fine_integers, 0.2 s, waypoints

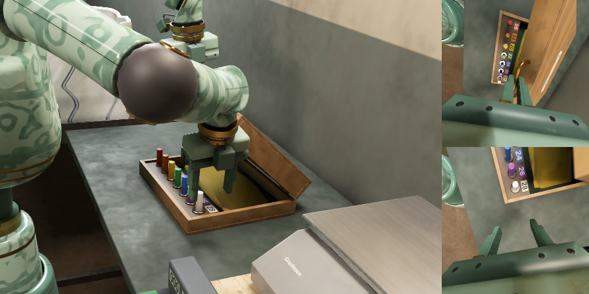R 375 -265 948, 5 19 -98, 100 2 6, 60. L 417 -58 1066, 13 0 -99, 99 3 13, 8. Base. Camera -29 -1107 1426, 41 83 -39, 91 -42 7
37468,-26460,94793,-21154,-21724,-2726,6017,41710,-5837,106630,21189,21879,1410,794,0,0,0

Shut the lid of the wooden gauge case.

37539,-26464,94816,-21268,-21700,-2744,6017,34097,-5627,95630,21281,21776,1480,591,10,-9,1
